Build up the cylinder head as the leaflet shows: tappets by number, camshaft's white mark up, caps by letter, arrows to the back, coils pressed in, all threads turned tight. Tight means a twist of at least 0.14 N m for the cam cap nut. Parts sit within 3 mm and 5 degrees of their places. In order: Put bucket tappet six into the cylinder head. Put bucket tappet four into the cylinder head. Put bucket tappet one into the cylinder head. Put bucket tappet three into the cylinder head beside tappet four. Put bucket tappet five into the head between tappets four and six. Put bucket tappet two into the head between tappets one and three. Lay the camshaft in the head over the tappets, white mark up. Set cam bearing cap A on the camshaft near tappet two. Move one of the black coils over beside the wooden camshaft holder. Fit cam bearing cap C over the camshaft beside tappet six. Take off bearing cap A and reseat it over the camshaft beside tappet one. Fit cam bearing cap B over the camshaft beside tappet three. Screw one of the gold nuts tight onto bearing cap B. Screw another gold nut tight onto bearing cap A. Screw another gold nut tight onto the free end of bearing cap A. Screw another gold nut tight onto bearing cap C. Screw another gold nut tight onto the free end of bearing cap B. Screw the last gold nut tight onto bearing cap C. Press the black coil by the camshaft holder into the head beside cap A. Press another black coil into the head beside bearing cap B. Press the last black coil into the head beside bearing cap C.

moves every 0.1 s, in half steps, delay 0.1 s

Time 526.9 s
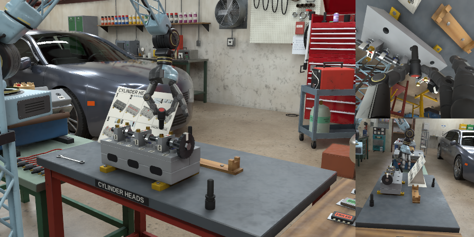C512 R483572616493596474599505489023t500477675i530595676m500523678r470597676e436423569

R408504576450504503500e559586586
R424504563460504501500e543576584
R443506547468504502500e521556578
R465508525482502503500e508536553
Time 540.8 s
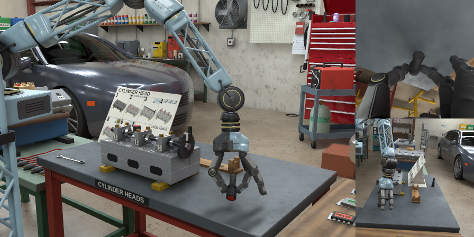C512 R544618534501597477599495484023t500476675i530595676m500522678r470595676e468464568

R532514526443502504500e506600623
R529516523450502503500e505604602
R522522517461502501500e502596579
R513522510476500499500e504568546
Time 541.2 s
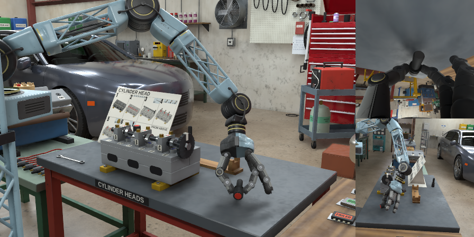C512 R550620538497583444599493484023t500476675i530595676m500522678r470595676e470482591

R504520505e501538523
R499514498e504518505
R497510499e502510504
R500506500e501506502
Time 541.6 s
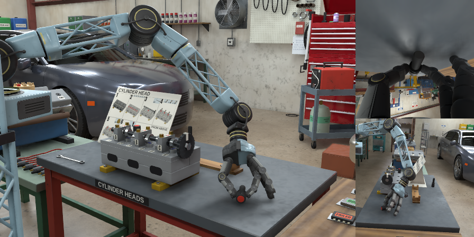C512 R552624539497576435598491485023t500476675i530595676m500522678r470595677e470492597

R500504500e504506498
hold
hold
hold
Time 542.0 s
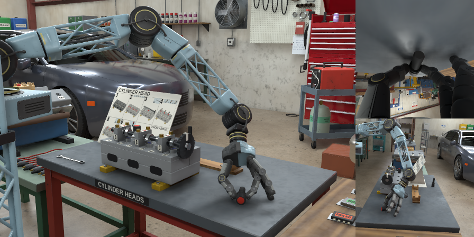C512 R552625539497576435598491485023t500476675i530595676m500522678r470595676e470493597

Rt500523490m500464482
Rt500510497m500484495
Rt500499500m500500501
Rm500501500
Rt500499500
Rt500499500m500500499
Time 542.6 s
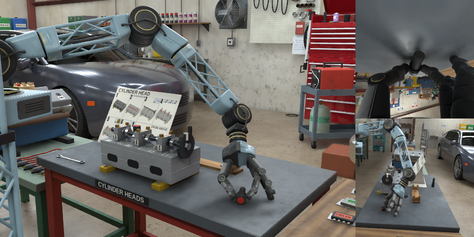C512 R552625539498576435598491485026t500475676i530595676m500524679r470595676e470492598

Rt500498500m500501499
Rt500494500i500506497m500505500r500507496
Rt500489500i500514493m500510500r500517491
Rt500487500i500525485m500512500r500517490
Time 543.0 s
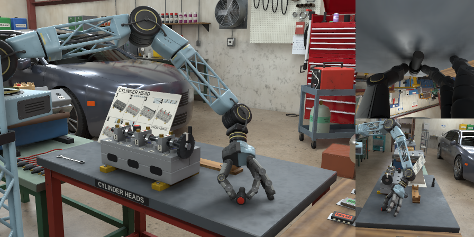C512 R552625539497576435598491485031t500472676i530596676m500526678r470596676e470492597

Ri500519488r500516489
Rt500492500i500515489
R498500501i500508493r500509493
Rt500496500
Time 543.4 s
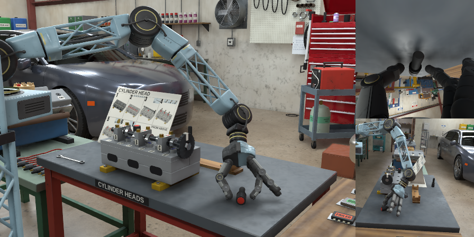C512 R552625539497576435599491485052t500461676i530618663m500537678r470611668e470493597

hold
R500498500i500504496r500505496
Rr500505496
R499496498513500499500t500500501i500503497r500505496
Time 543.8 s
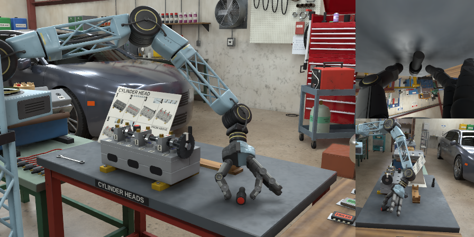C512 R552625539497576436599491485057t500458676i530621661m500538678r470617664e470492597

R498494496529498497500t500502500i500503497r500505495
R498490490545496495500r500504496e504414414
R498488490555496493500i500503497r500504496e502408393
R498486490557496492500r500503497e501418379
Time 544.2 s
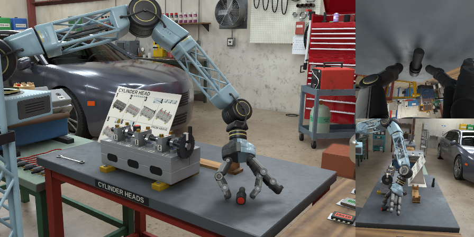C512 R552625539500587451599492485057t500458676i530620661m500538678r470620661e471482587

R500490489551496492500e499436375
R500492489546496492500i500503497e498452373
R498492490545496493500r500503497e497462370
R497494488545498493500i500503497r500503497e495476366
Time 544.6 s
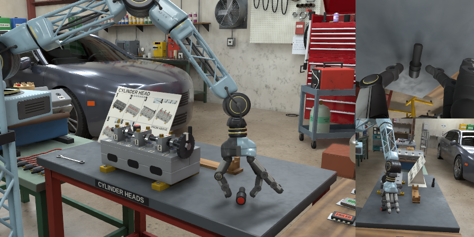C512 R552623538506599485599492486056t500459676i530618662m500538678r470619662e471468564

R499496487543498493500i500503497r500503497e494490362
R498500486543496495500r500507494e492504363
R498498484545496495500e489516366
R498500484547496494500i500506495r500508493e487528367
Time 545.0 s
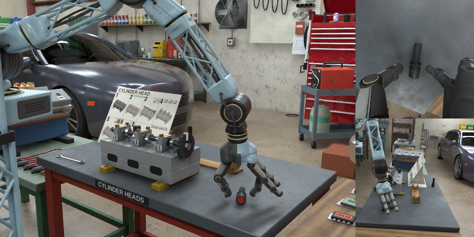C512 R551623536510598515599492485056t500459676i530616665m500538678r470618663e470465537

R498502484549496493500r500503497e488542375
R499502481553496492500e489556382
R498504479561496490500i500505496e492578389
R498504479558496489500i500505496e493586403
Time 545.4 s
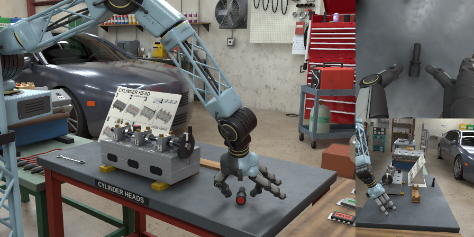C512 R551623534514587548599492486056t500459676i530618663m500538678r470624657e467473513

R500504483548498491500i500505496e491580419
R499502492532498494500i500504496e492560443
R498502496e496534469
R499504498i500503497
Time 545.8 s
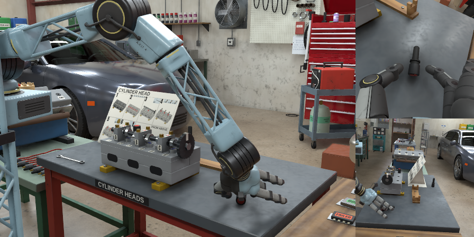C512 R551623531517567572599491485056t500459676i530623659m500538678r470625657e466488497

R500502500
hold
Ri500504496
hold
hold
